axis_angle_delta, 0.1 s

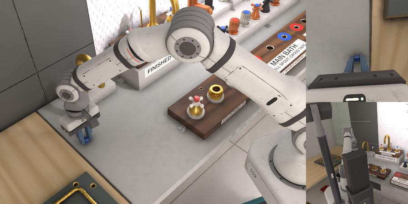R 602 -333 17, 0 1 -100, 91 42 0, 18. Base. Camera 620 414 894, -22 -67 -71, -94 34 -3

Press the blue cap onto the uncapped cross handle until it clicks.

position: -1.2 -0.1 3.0; gripper: 0.0
base: 0.0 0.0 0.0
